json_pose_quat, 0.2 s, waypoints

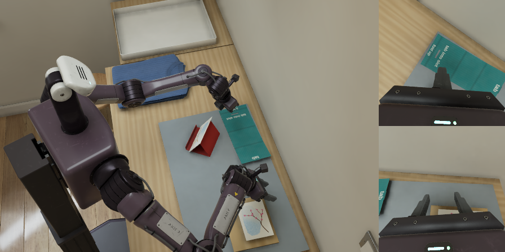R 570 -338 98, 61 -27 -74, -27 -95 12, 60. L 692 60 107, 34 5 -94, 12 -99 0, 0. Base. Camera -68 -856 1544, 31 52 -79, 83 -56 -4
{"right": {"position": [0.570, -0.338, 0.098], "rotation": [0.104, 0.927, -0.110, 0.342], "gripper": 0.060}, "left": {"position": [0.692, 0.060, 0.107], "rotation": [0.012, -0.983, -0.061, -0.174], "gripper": 0.000}, "base": [0.000, 0.000, 0.000]}

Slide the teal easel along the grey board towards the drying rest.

{"left": {"position": [0.695, 0.063, 0.082]}}
